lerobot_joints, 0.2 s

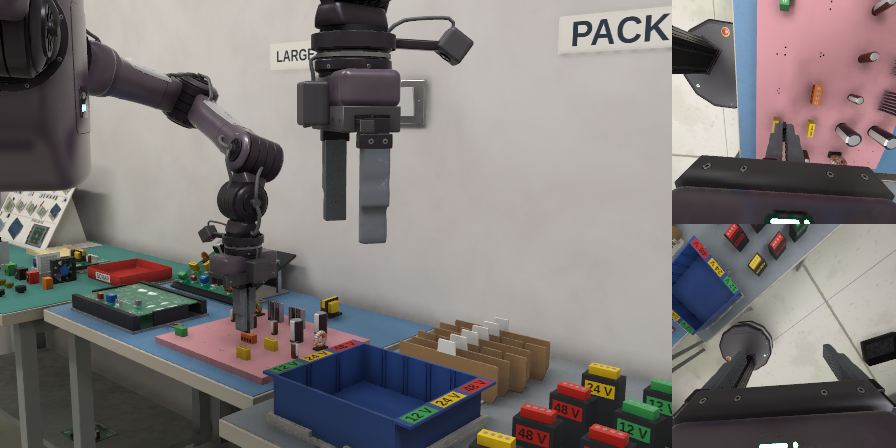R joints -3 126 -1 114 -70 31 121, 389 -425 322, 0 0 -100, 0 -100 0, 110. L joints 75 44 -105 114 -70 -20 100, 362 157 57, 0 0 -100, 84 54 0, 4. Torso joints 808. Base. Camera 230 -999 409, 24 96 -16, 97 -24 0
{"right_j1.pos": -3.3, "right_j2.pos": 126.1, "right_j3.pos": -0.6, "right_j4.pos": 113.9, "right_j5.pos": -69.5, "right_j6.pos": 30.7, "right_j7.pos": 120.5, "right_grip.pos": 100, "left_j1.pos": 75.1, "left_j2.pos": 44.5, "left_j3.pos": -104.7, "left_j4.pos": 113.5, "left_j5.pos": -70.4, "left_j6.pos": -19.7, "left_j7.pos": 99.8, "left_grip.pos": 4, "t1.pos": 807.9, "forward.pos": 0.0, "left.pos": 0.0, "turn_left.pos": 0.0}

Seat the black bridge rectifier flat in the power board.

{"right_j1.pos": -3.4, "right_j2.pos": 126.1, "right_j3.pos": -0.7, "right_j4.pos": 113.8, "right_j5.pos": -69.5, "right_j6.pos": 30.7, "right_j7.pos": 120.4, "right_grip.pos": 100, "left_j1.pos": 75.8, "left_j2.pos": 56.5, "left_j3.pos": -107.6, "left_j4.pos": 119.2, "left_j5.pos": -67.2, "left_j6.pos": -20.9, "left_j7.pos": 92.6, "left_grip.pos": 0, "t1.pos": 808.2, "forward.pos": 0.0, "left.pos": 0.0, "turn_left.pos": 0.0}
